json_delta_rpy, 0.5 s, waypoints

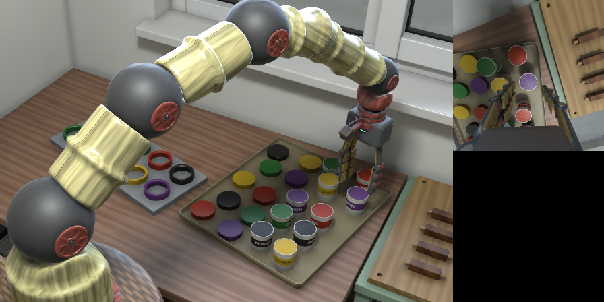R 786 -62 107, -1 0 -100, 0 -100 0, 62. Base. Camera -318 -705 1117, 57 56 -60, 71 -70 2

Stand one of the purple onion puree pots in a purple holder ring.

{"arm": {"position": {"x": 6.0, "y": 0.6, "z": -46.6}}, "base": {"forward": 0.0, "left": 0.1, "turn_left": 0.0}}
